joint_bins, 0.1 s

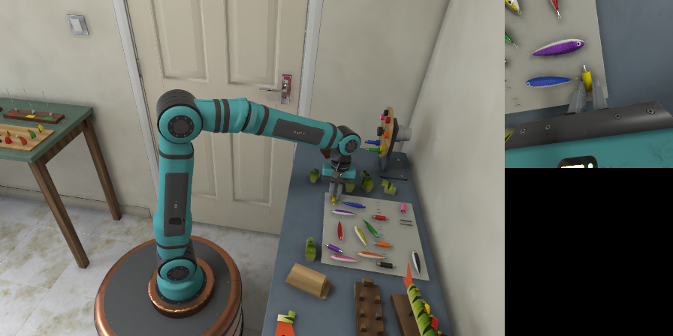R joints -27 3 109 -8 72 -63, 602 247 24, 0 -14 -99, -100 -6 1, 13. Base. Camera 518 -733 875, -18 77 -61, 97 22 0

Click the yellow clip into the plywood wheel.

126 126 124 129 130 117 0 128 128 128
